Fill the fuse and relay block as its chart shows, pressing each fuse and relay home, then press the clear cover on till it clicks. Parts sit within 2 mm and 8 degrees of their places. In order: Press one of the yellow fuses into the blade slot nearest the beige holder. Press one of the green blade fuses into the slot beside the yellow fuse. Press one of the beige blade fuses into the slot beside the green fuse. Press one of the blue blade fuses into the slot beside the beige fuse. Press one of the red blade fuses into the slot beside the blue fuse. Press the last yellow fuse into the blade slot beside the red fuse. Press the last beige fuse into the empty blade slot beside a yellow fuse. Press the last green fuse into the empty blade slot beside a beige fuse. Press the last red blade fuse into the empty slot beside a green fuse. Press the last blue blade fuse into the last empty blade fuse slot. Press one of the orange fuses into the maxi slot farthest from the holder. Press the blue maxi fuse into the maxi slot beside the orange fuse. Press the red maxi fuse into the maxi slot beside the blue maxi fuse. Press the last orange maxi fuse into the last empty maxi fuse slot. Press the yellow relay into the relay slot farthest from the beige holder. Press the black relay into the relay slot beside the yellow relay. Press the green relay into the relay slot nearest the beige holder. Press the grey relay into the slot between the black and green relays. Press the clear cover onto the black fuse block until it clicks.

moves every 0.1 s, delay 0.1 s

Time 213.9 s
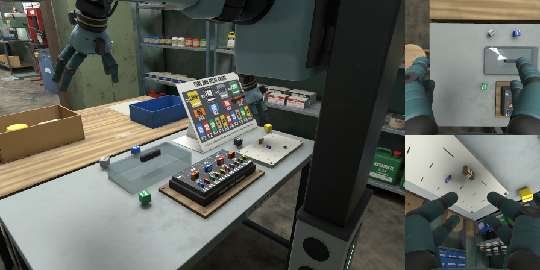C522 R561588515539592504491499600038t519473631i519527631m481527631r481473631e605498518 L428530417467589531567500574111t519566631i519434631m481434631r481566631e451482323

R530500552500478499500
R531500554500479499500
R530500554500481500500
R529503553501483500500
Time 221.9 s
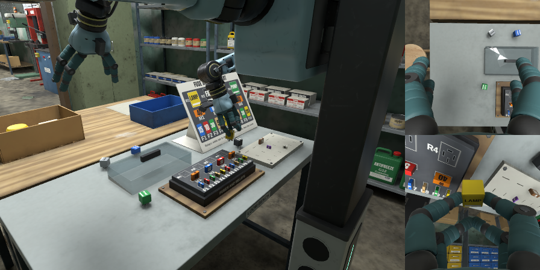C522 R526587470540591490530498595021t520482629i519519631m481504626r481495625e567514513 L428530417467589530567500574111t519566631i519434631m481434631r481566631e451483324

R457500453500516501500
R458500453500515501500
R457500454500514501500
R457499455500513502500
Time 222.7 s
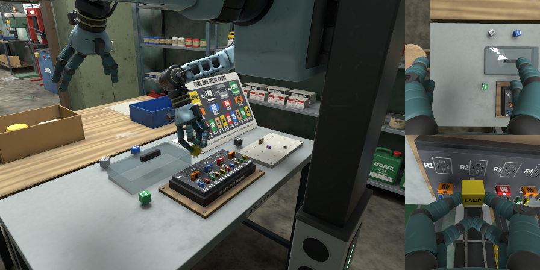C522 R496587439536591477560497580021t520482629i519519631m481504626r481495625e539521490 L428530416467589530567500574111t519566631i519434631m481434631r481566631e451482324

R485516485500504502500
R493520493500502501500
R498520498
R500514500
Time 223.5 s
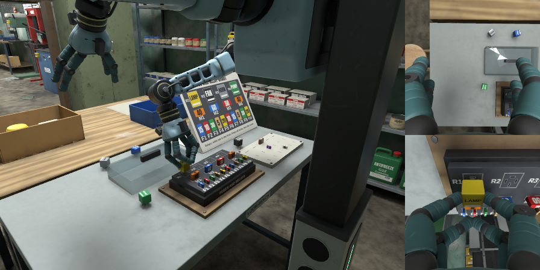C522 R487596429533591475566497575021t520482629i519519631m481504626r481495625e534523478 L428530417467589530567500574111t519566631i519434631m481434631r481566631e451482324

hold
hold
R502500501
hold
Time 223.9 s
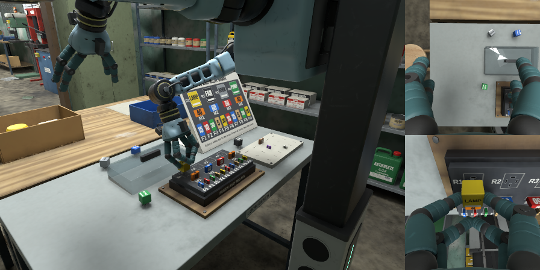C522 R487596429533591475566497575021t519482629i519519631m481504626r481495625e534523479 L428530417467589531567500574111t519566631i519434631m481434631r481566631e451482324

hold
R504501500
R505502500i500453464
R505504499
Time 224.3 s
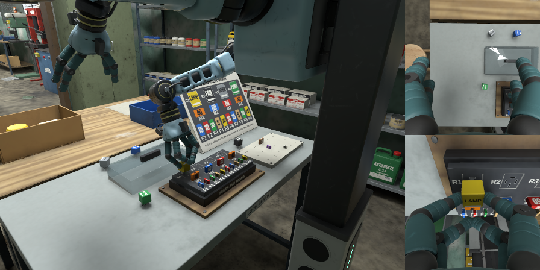C522 R488596429533591475566497575021t519482629i519519631m481504626r481495625e534523479 L428530416467589531567500574111t519566631i519434631m481434631r481566631e451482324

R504503499t500530484
R502503499r500530477
R501503500
R501503500
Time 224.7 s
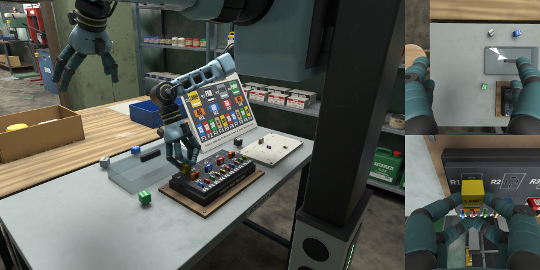C522 R488597429533591475566497575021t519482629i519519631m481504626r481495626e534524479 L428530417467589531567500574111t519566631i519434631m481434631r481566631e451482324

hold
R502502500
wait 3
R502503500
R502506500
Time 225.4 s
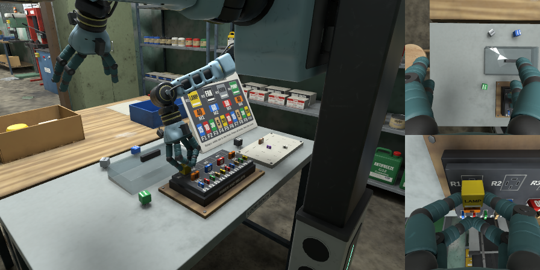C522 R488598429532591475566497575021t519482629i519519631m481504626r481495626e534524479 L428530416467589531567500574111t519566631i519434631m481434631r481566631e451482324

R502508500
R502509500
R502510500
R502511500
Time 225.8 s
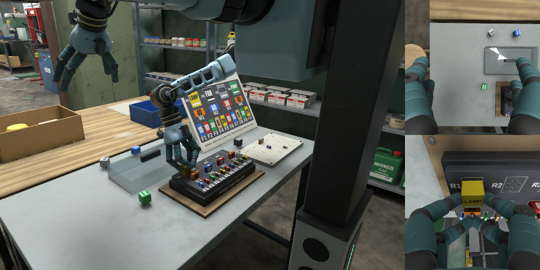C522 R488599429532591475566497575021t519482629i519519631m481504626r481495626e534524478 L428530416467589531567500574111t519566631i519434631m481434631r481566631e451482324

R502509500t500532482i500453465r500530475
hold
hold
hold
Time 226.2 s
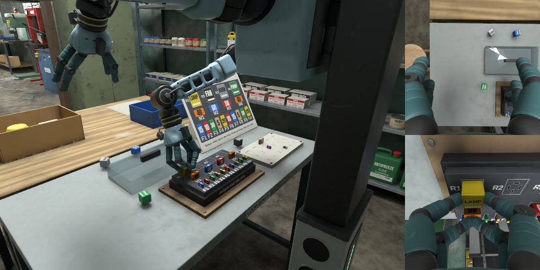C522 R488600429532592476566497575020t518483629i519519631m481504626r481495626e534525477 L428530416467589531567500574111t519566631i519434631m481434631r481566631e451482324

R503504500t500525488i500461476m500476482r500525482
R503501500t500509497i500485495m500491495r500509495
R503500500t500499500i500501500m500501500r500499500
R503499500t500497500i500503500m500503500r500497500
Rt500495500i500504500m500504500r500495500
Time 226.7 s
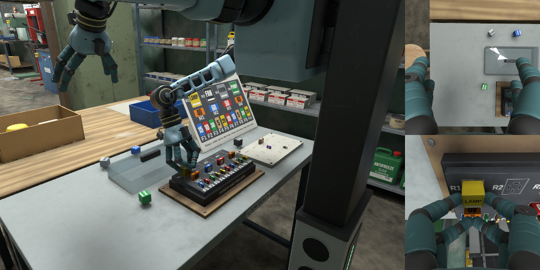C522 R488600429532591475566497575024t518481629i519521631m481506626r481493626e534525478 L427530416467589530567500574111t519566631i519434631m481434631r481566631e451483324

R503496500t500498501i500501500m500507502r500493502
R503486501t500494501i500504500m500513503r500488503
R504474504500498500500t500496501m500514504r500487504
R512470516500493500500m500512503r500488503
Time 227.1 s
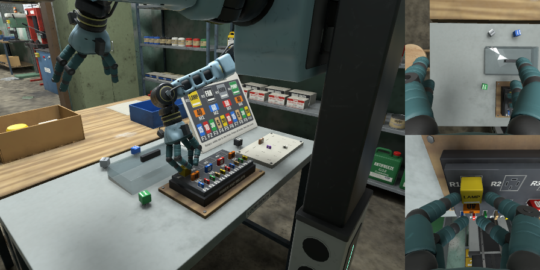C522 R489597429532591475566497575033t518476630i519524631m481515628r481485628e534524479 L428530416467589531567500574111t519566631i519434631m481434631r481566631e451483324

R521472531500488500500i500502500m500509502r500491502
R530482544499483500500
R534491549499480499500t500499501
R534498550499479499500
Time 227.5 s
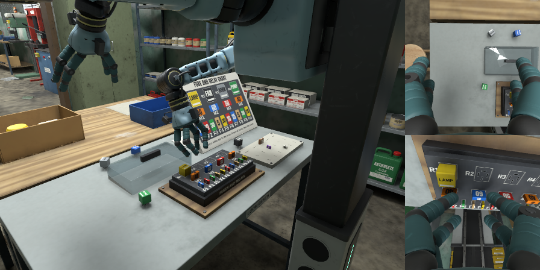C522 R496588440535592480554498584037t518474630i519527631m481525631r481475631e538520490 L428530417467589531567500574111t519566631i519434631m481434631r481566631e451482324

R532500547500478499500r500499500
R530500543500478499500
R528500540500477499500m500501500
R526500539500477499500
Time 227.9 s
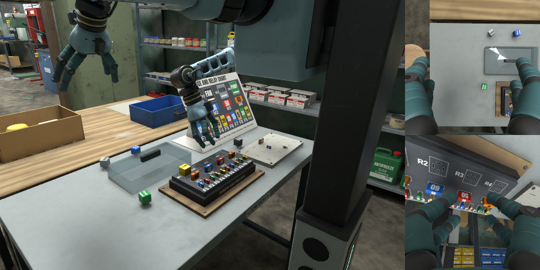C522 R507588457539592489530498595038t518473631i519527631m481526631r481474631e547517501 L428530417467589531567500574111t519566631i519434631m481434631r481566631e451483323

R525500537500477499500
R524499536499478499500
R523499535499478499500
R523500535500478500500
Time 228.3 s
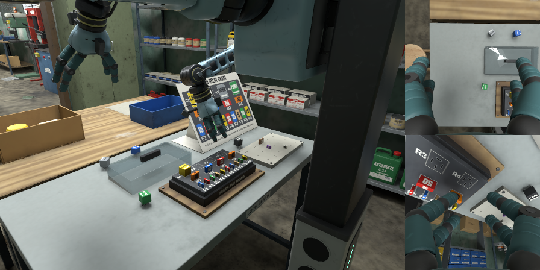C522 R515588470541591500502499600038t518473631i519527631m481527631r481473631e553513508 L428530417467589531567500574111t519566631i519434631m481434631r481566631e451483323

R523500536500478500500
R524500536500478500500
R524499538500478499500
R526500540500478499500
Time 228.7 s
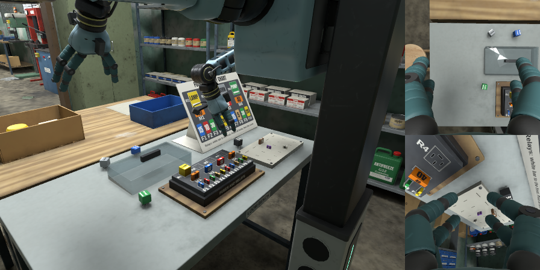C522 R523588483539592511475499597038t518473631i519527631m481527631r481473631e561509513 L428530417467589531567500574111t519566631i519434631m481434631r481566631e451483323

R527500543500478499500
R530501546500479499500
R531504548500480500500
R528510543500483500500
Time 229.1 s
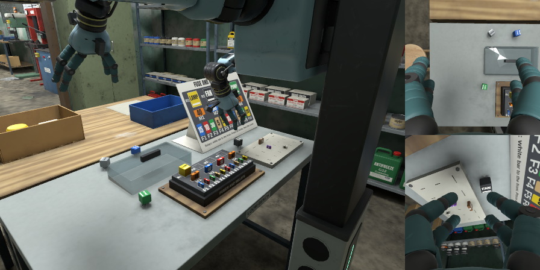C522 R532589499535591520450500587038t518473631i519527631m481527631r481473631e572504518 L428530417467589531567500574111t519566631i519434631m481434631r481566631e451483323

R522517535500486500500
R515524523500489499500
R510528515500492499500
R505529508
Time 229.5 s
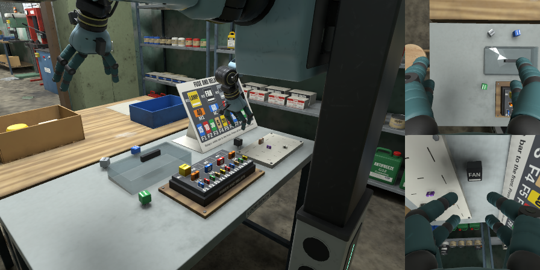C522 R540595511532591525436501577038t518473631i519527631m481527631r481473631e581502520 L428530417467589530567500574111t519566631i519434631m481434631r481566631e451483323

R503526503
R502517501
R502508499
hold
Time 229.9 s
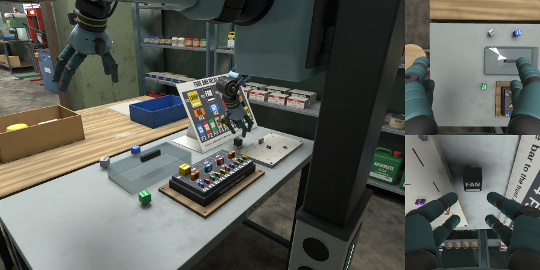C522 R540603513532591526434501575038t518473631i519527631m481527631r481473631e580506519 L428530417467589530567500574111t519566631i519434631m481434631r481566631e451483323

hold
hold
R500507500500499501500
R500514501
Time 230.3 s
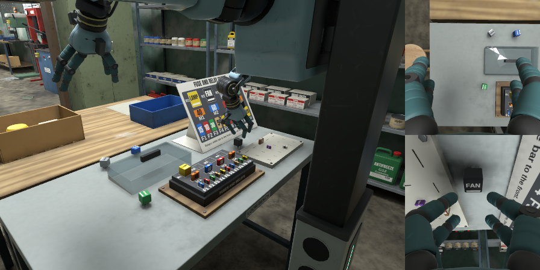C522 R541604513532591526434501575038t518473631i519527631m481527631r481473631e580506519 L428530417467589530567500574111t519566631i519434631m481434631r481566631e451483323

R500518500500499500500
R501515500
R501510499
R501506500
